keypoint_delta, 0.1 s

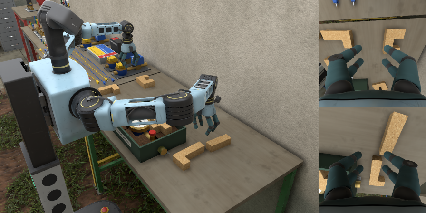R 172 761 1032, -2 100 0, 67 1 -74, 47, tips 19 -31 131, 19 31 131, -19 32 131, -19 -31 131. L -203 701 1616, 0 100 0, 87 0 50, 46, tips 19 31 131, 19 -31 131, -19 -31 131, -19 31 131. Base. Camera 1660, -2 53 85, 100 3 0

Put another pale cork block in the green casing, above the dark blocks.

R550517487514500508492499492t500500500i500500500m500500500r500500500 L500500500t500500499i500500500m500500500r500500500 B500500500
